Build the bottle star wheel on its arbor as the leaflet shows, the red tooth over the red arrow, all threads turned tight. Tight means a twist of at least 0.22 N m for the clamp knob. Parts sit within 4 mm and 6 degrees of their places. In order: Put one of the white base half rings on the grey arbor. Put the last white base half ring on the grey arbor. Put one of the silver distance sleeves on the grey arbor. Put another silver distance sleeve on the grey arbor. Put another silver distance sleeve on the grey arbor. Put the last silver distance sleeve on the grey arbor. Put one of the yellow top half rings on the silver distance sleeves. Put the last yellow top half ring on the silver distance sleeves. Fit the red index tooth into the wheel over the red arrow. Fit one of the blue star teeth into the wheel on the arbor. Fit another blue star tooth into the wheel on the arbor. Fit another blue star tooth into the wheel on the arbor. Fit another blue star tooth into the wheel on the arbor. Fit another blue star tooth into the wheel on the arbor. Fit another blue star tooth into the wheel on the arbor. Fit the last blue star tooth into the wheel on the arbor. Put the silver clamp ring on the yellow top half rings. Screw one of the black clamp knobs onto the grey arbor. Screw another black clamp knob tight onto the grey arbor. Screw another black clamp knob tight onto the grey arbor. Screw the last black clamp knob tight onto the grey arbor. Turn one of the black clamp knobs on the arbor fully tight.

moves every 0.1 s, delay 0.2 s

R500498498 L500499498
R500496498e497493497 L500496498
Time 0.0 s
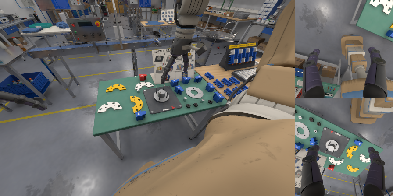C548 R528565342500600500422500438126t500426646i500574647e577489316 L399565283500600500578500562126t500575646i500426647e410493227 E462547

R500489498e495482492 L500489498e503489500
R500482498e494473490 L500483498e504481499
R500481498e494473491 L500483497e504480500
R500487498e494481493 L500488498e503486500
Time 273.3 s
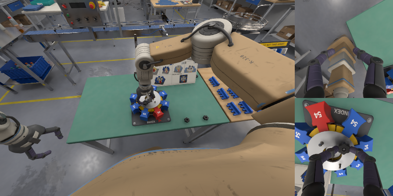C556 R495630330500600500402500480024t500479645i500521646e543537321 L396620267500600500528500596047t500532646i500468646e364530231 E483554

R502498500500551500500e497498500
R502498500500551500500e497497500
R502498500500548500500t500524489i500463481
R502498500500530500500t500509497i500486496
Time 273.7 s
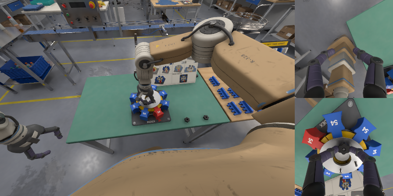C556 R495629330500600500416500554024t500479645i500520646e543537322 L396620267500600500528500596047t500532646i500468646e364530231 E483554

R502498500500510500500t500499500i500501500
R501498499500496500500t500497500i500503500
R501498498500486500500t500497500i500505500
R501499498500469500500i500503500
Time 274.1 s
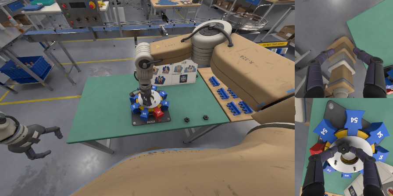C556 R495630330500600500448500586027t500477645i500521646e543538322 L396620267500600500528500596047t500532646i500468646e364530231 E483554

R501499498500454500500i500503500
R501499498500447500500t500498500i500503500e495487498
R502498499500446500500
R502498499500445500500t500498501
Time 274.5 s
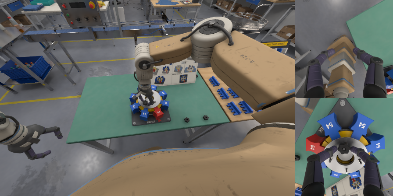C556 R495630330500600500417500556034t500475645i500525646e542536321 L396620267500600500528500596047t500532646i500468646e364530231 E483554

R501498499500445500500
R501499499500447500500e492490496
R501499500500447500500t500499500
R502499499500446500500
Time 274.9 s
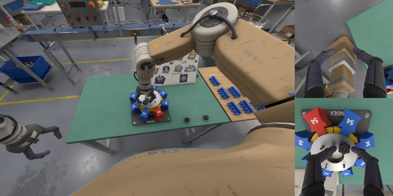C556 R495629330500600500402500478039t500472646i500527646e540530320 L396619266500600500528500596047t500532646i500468646e364529230 E483554

R502499499500445500500e499496499
R501498499500447500500e500500500
R502499499500447500500e499502500
R501499499500445500500e499502500
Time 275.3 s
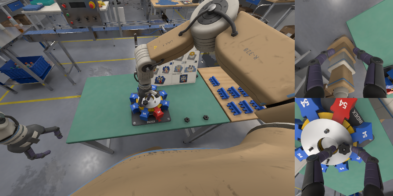C556 R495629330500600500449500414040t500471646i500528646e539527319 L396620267500600500528500596047t500532646i500468646e364530231 E483554

R501499499500446500500e499502500
R501498499500445500500e499502500
R501498499500445500500e499502500
R502499499500446500500
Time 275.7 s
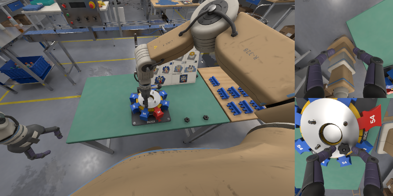C556 R495629330500600500526500403040t500471646i500528646e539527319 L396620267500600500528500596047t500532646i500468646e364530230 E483554

R502499499500445500500e497501499
R501498499500446500500e501503501
R502499499500449500500t500506500i500495500
R502499499500466500500t500503499i500496499
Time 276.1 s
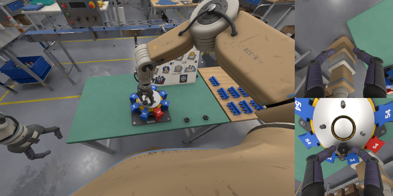C556 R495629330500600500588500452040t500471646i500528646e539527319 L396620267500600500528500596047t500532646i500468646e364530231 E483554

R501499499500483501500t500514496i500480494
Rt500501500i500496500
R502499500500499500500
Rt500513496i500481493
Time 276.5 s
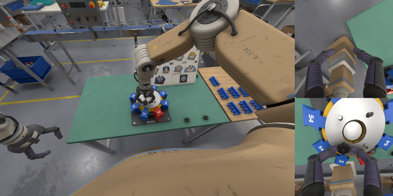C556 R495629330500600500600500503029t500476645i500522645e538526319 L396620267500600500528500596047t500532646i500468646e364530231 E483554

R501499499t500527488i500463481
Rt500533483i500456472
Rt500531484i500457473
R502498499500512500500t500532483i500456472
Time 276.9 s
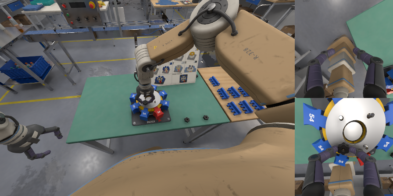C556 R495629330500600500600500504026t500478645i500520645e538526319 L396620267500600500528500596047t500532646i500468646e364530231 E483554

R502498499500533500500t500532484
R503498499500548500500
R503498499500553500500
R502498499500555500500
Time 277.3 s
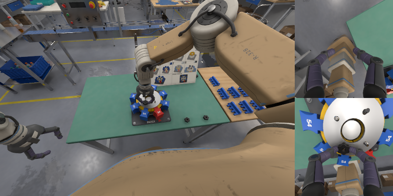C556 R495630330500600500598500481024t500479645i500520645e539528319 L396620266500600500528500596047t500532646i500468646e364530230 E483554

R502498499500554500500
R502498499500554500500
R502498499500554500500
R502498499500555500500
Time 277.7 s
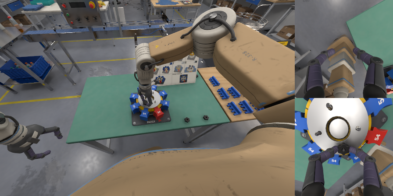C556 R495630330500600499556500417024t500479645i500520645e542533321 L396620266500600500528500596047t500532646i500468646e364530230 E483554

R502498498500555500500e499505501
R501498499500555500500
R501498499500554499500e494499500
R501498499500554500500e496496500
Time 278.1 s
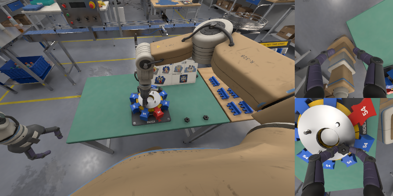C556 R495630330499600500478500402024t500479645i500520645e544538322 L396621267500600500528500596047t500532646i500468646e364530231 E483554

R501498499500554500500e497497500
R501498499500554500500e497500500
R501498499500555500500e497501500
R501498500500555500500e497500499
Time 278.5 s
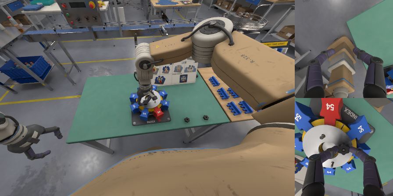C556 R495630330500600500415500447024t500479645i500520645e543537321 L396620267500600500528500596047t500532646i500468646e364530230 E483554

R501498500500554500500e497500499
R501498500500554500500e497500500
R501498500500555500500e498502499
R501498500500547500500e498501498
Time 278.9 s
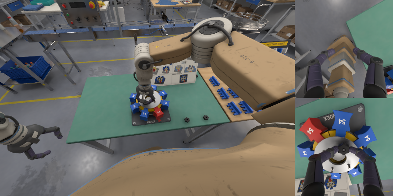C556 R494630330500600500403500525024t500479645i500520645e542537321 L396620267500600500528500596047t500532646i500468646e364530231 E483554

R502498500500532500500
R502498500500520500500
R502498500500512500500
R502498500501507500500
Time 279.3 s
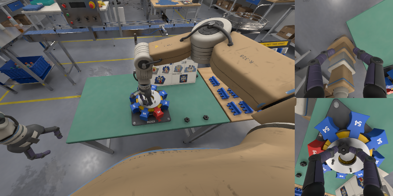C556 R494630330500600500439500579024t500479645i500520645e542537321 L396620267500600500528500596047t500532646i500468646e364530231 E483554

hold
R502498500500501500500
hold
hold
